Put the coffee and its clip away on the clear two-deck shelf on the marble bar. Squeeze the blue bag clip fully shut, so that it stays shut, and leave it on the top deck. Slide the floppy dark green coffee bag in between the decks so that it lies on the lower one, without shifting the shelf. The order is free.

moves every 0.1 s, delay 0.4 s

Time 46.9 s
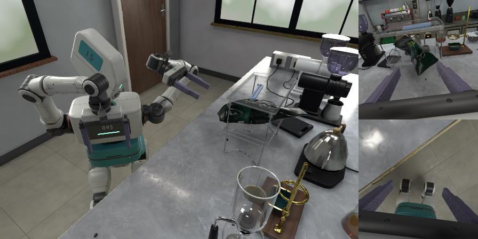C534 R438649418500600500402500479128e370599445 L530619478583531453450501413094e517631562

hold
hold
hold
hold
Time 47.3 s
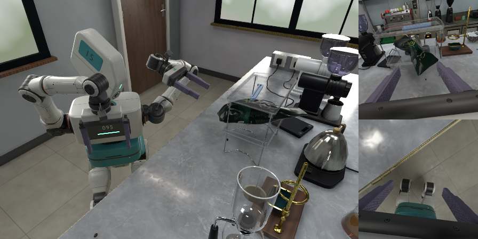C534 R438649418500600500402500479128e370599445 L530619478583531453451501413094e517631562

done
